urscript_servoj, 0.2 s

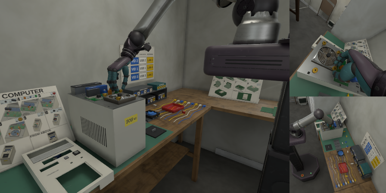R joints 16 52 31 102 29 27 -107, 493 173 280, 0 0 -100, 10 100 0, 22, tips 15 28 124, 24 65 125, 7 65 125, -10 41 63, -22 39 57. Torso joints 893. Base. Camera -26 614 422, 63 -73 -26, -76 -65 0
servoj([0.2856, 0.9120, 0.5426, 1.7730, 0.4974, 0.4778, -1.8694])
rq_move(198)
set_thumb([0.015, 0.028, 0.124])
set_index([0.024, 0.065, 0.125])
set_middle([0.007, 0.065, 0.125])
set_ring([-0.010, 0.041, 0.063])
set_little([-0.022, 0.039, 0.057])
set_torso([0.893])
set_base([0.000, 0.000, 0.0000])

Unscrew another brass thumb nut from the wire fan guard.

servoj([0.4224, 0.9191, 0.7520, 2.0065, 0.7677, -0.1305, -1.6683])
rq_move(199)
set_index([0.024, 0.064, 0.125])
set_ring([-0.010, 0.041, 0.065])
set_little([-0.022, 0.040, 0.059])
set_base([0.000, 0.000, -0.0001])
